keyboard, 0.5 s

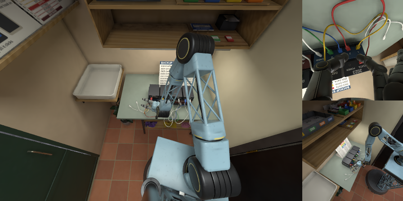R 39 900 551, -17 71 68, -96 -27 4, 22, tips 0 -24 176, 30 124 157, 0 22 178, -30 125 157. Base. Camera 1000, 0 83 55, 100 0 0

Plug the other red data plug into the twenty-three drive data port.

> d7 f31 w15 q1 l10
